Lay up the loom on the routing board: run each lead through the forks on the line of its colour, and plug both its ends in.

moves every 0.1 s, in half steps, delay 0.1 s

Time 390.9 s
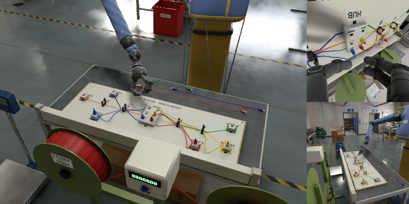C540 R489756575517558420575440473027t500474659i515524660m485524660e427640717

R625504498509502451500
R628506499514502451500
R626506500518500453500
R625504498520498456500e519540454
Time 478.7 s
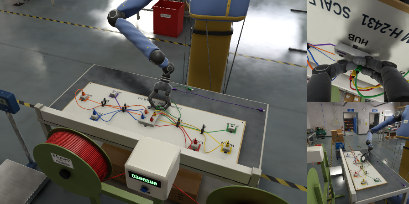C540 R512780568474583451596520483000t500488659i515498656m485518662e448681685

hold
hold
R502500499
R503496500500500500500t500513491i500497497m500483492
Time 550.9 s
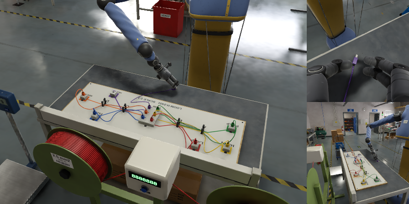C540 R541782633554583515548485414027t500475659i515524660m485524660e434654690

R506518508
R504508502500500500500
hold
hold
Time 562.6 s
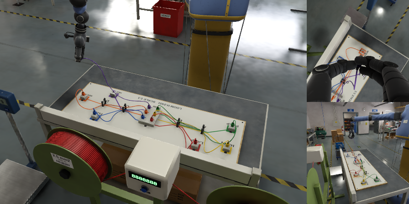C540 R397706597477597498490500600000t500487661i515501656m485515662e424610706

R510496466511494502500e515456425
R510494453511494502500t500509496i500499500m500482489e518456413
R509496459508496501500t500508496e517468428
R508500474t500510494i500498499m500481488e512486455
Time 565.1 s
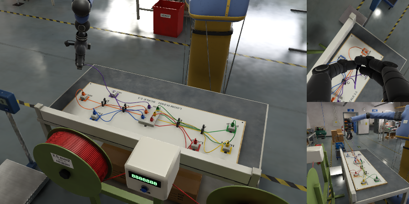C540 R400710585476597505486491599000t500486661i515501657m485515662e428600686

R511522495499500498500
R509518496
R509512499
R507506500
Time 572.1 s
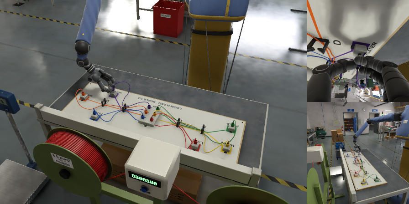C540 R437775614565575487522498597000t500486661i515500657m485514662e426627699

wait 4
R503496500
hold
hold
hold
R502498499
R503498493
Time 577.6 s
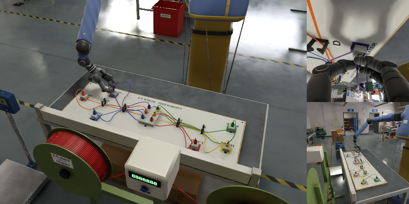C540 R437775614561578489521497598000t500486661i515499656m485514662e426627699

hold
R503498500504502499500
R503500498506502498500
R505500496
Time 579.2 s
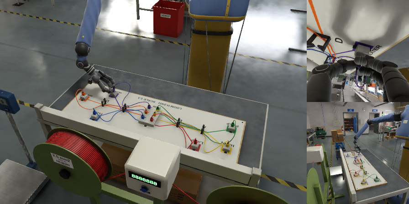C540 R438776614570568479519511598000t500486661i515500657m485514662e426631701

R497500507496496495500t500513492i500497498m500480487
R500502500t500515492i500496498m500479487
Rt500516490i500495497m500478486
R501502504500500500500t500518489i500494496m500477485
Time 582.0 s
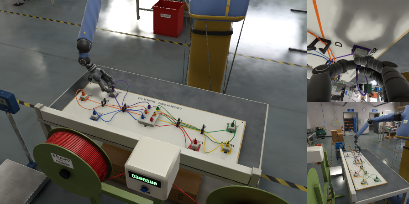C540 R436777615558579482518509598000t500486661i515499656m485514662e425628705

R503504500506500508500t500518488i500495496m500477486
R503508500506506498500
R501508502502502499500
R504510502495494506500
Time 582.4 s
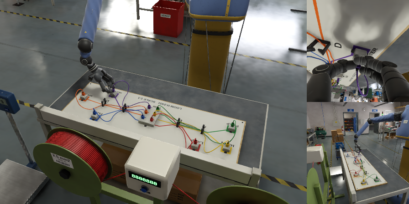C540 R436778615556582485519505598000t500486661i515499656m485515661e425627704

R504512502
R504512502501502502500
R504512502
R504508502502502499500
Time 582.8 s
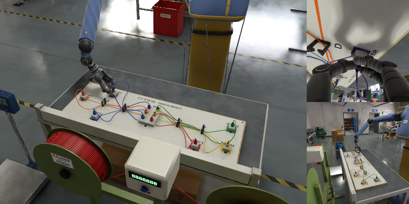C540 R436779615554583485517507598000t500487661i515499656m485515662e425627704

R504506502
hold
hold
R506506501500496500500
R506508501504492499500
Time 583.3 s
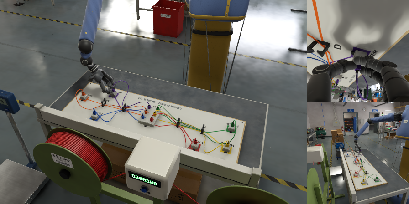C540 R436779615554582485517507598000t500487660i515499656m485515662e426628704

R507508503503498500500
R508510504495512504500
R506510505492510503500
R504510505498494501500t500518487m500479490
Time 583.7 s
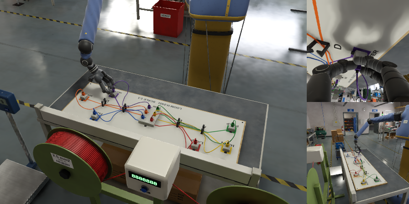C540 R436780615554583484518507598000t500487660i515499656m485515662e425628705

R503506500503490498500
R506506498502500499500e503504473
R507506503501504502500e503502493
hold
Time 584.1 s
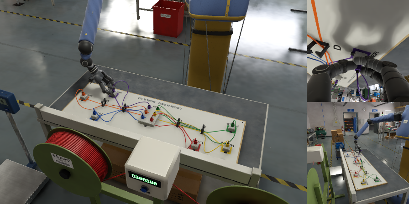C540 R436781615555582485516507598000t500488660i515499656m485516662e426628702

R505504504
hold
hold
R504502502
R504496502500500500500t500517488m500480490
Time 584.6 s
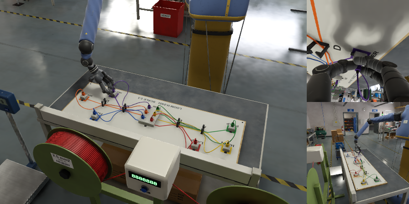C540 R436781615554583485517507598000t500488660i515499656m485516662e426628703

R501494502t500508495i500498499m500489496
Rt500500499i500501500m500499500
Rt500498500i500502500m500501500
Rt500497500i500503500m500503500
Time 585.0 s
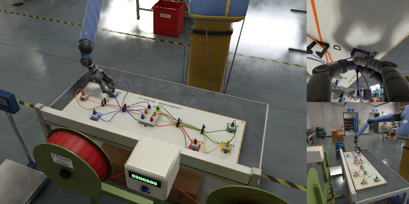C540 R436780615554582484517507598000t500487660i515499656m485516662e426627703

Rt500496499i500504500m500504499
Rt500491499i500514502m500508499
Ri500517503m500508498
Ri500516504m500503499
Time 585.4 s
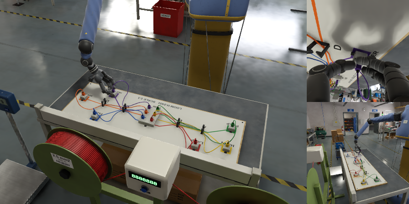C540 R436780615554583485517507598012t500480659i515507656m485522662e426627703

Rt500498500m500498499
Ri500505502
hold
Rt500501500
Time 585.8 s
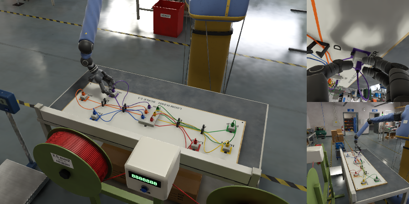C540 R436780615554583485517507598022t500477659i515520660m485522660e426627703

Ri500501500
hold
Rt500499500i500501500
R502494503t500497500i500503500m500503500
R498488504i500503500
R489476508m500502500
R478464514t500500499i500501500
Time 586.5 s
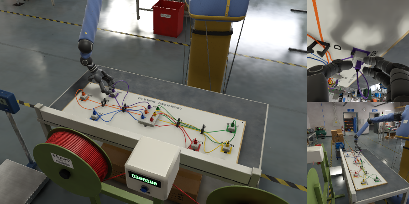C540 R435779615554583485517507598026t500475659i515523660m485524660e425627704

R469450518498502501500t500492500i500508500m500508500
R464436521498504501500t500488501i500512501m500512501
R468424521496512501500
R477418519493522500500m500506501
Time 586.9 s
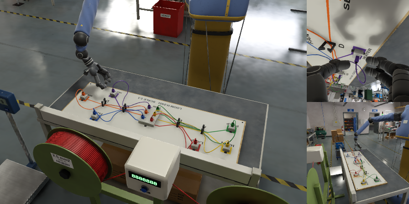C540 R428768619553583482520509598042t500467659i515531661m485532661e424622712

R492416520493532500500
R508412514491538501500
R517406510497538500500
R520400508506536498500
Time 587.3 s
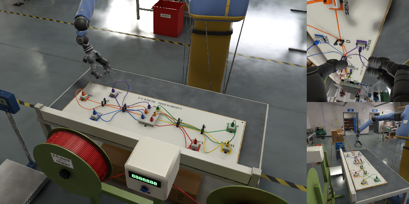C540 R426749622545582465543514589050t500463660i515535661m485535662e424615736

R518404504515532497500
R517412503520524498500
R514432502519516496500e498504501
R511452502515510497500
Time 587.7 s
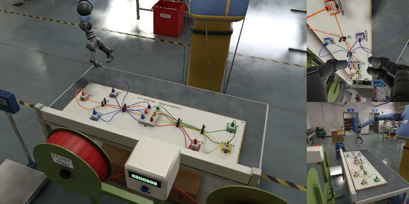C540 R430730623538586465562504579050t500463660i515535661m485535662e426612751

R507470503510506497500
hold
hold
hold
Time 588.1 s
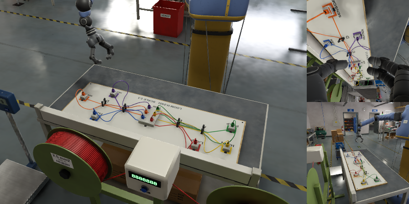C540 R430725623538587469565499576050t500463660i515535661m485535662e426612751

hold
hold
hold
hold
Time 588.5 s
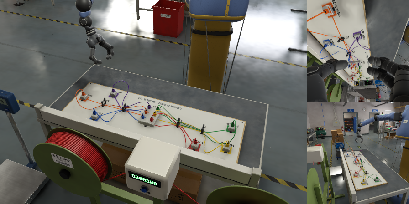C540 R430725623538587469565499576050t500463660i515535661m485535662e426612751

hold
hold
hold
hold
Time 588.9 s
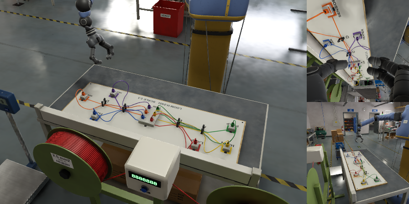C540 R430725623538587469565499576050t500463660i515535661m485535662e426612751

done
